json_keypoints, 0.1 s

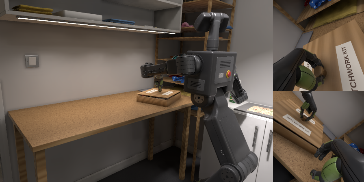R 336 -360 142, 17 3 -98, 95 25 18, 33, tips 15 23 124, 24 71 126, 7 71 126, -10 40 66, -21 39 60. L 556 -161 92, 4 -1 -100, -65 76 -4, 15, tips 15 -32 124, 24 -63 125, 7 -61 125, -10 -43 56, -22 -41 51. Base. Camera -585 1087 453, 74 -64 -22, -65 -76 3
{"right": {"points": [315.1, -363.9, 260.5, 310.8, -366.6, 137.8, 361.1, -353.4, 147.1], "thumb": [14.7, 23.0, 124.5], "index": [24.2, 70.8, 125.6], "middle": [6.7, 70.8, 125.7], "ring": [-9.6, 39.9, 65.9], "little": [-21.1, 38.8, 59.7]}, "left": {"points": [551.0, -159.9, 211.8, 544.7, -148.3, 91.3, 567.1, -174.5, 92.5], "thumb": [15.0, -32.3, 123.5], "index": [24.2, -62.5, 125.2], "middle": [6.7, -61.1, 124.5], "ring": [-9.9, -43.0, 56.0], "little": [-21.5, -41.4, 50.8]}, "base": [0.0, 0.0, 0.000]}

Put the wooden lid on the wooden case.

{"right": {"points": [314.7, -363.8, 260.7, 310.4, -366.5, 137.9, 360.9, -353.3, 147.3], "thumb": [14.8, 23.5, 124.4], "index": [24.1, 70.9, 125.6], "ring": [-9.6, 40.0, 65.4], "little": [-21.4, 39.3, 59.4]}, "left": {"points": [549.4, -160.6, 211.4, 548.7, -154.4, 91.2, 561.8, -169.9, 92.0], "thumb": [17.0, -47.5, 118.6], "index": [22.2, -52.4, 121.6], "middle": [6.3, -55.1, 122.2], "ring": [-10.1, -43.0, 55.9], "little": [-21.1, -41.4, 50.7]}, "base": [0.2, 0.0, 0.000]}
